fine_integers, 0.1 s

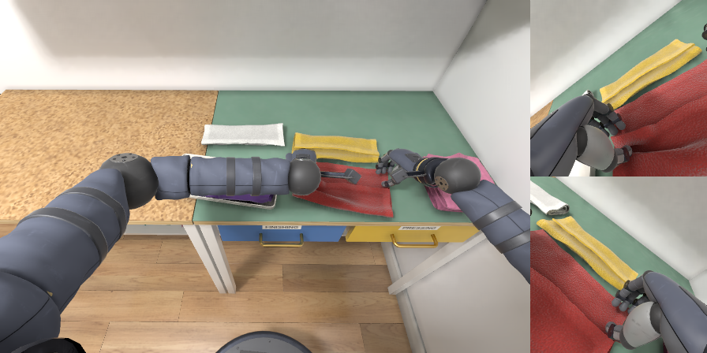R 594 -286 835, 16 11 -98, 97 17 17, 24, tips 15 27 124, 21 66 125, 4 67 125, -12 67 121, -28 69 109. L 574 -72 835, 17 -9 -98, -98 1 -17, 24, tips 15 -27 125, 21 -67 125, 4 -66 125, -12 -67 121, -28 -69 109. Base. Head 5 52. Camera 125 6 1401, 61 5 -79, 9 -100 0
59388,-28558,83523,19784,23632,2925,2417,1480,2735,12436,2100,6616,12530,449,6689,12519,-1206,6677,12125,-2767,6874,10934,57361,-7181,83536,-21539,21847,-2828,2414,1502,-2721,12472,2119,-6673,12530,405,-6599,12475,-1219,-6716,12128,-2781,-6932,10929,0,0,0,863,9064

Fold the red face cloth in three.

59389,-28572,84000,19836,23683,2836,2411,1476,2746,12435,2092,6595,12509,451,6694,12516,-1203,6682,12121,-2770,6877,10932,57552,-7078,84016,-21597,21895,-2745,2408,1486,-2721,12388,2066,-6741,12542,403,-6593,12478,-1217,-6721,12125,-2779,-6936,10927,21,0,5,854,9059
